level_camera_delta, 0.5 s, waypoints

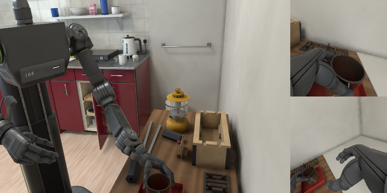R -270 352 524, 72 59 37, 46 0 -89, 53, tips 13 6 104, 20 73 106, 5 73 105, -8 34 55, -18 33 50. L 15 554 599, 6 55 -83, -100 0 -8, 73, tips 13 4 105, 18 -83 106, 3 -81 106, -11 -77 102, -23 -78 90. Base. Camera 624, -2 37 93, 100 5 0

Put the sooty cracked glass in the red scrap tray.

R501500500t500500500i500500500m500500500r500500500l500500499 L500494511500500500505t501503500i500497500m500497500r500497500l500497499 B500500500
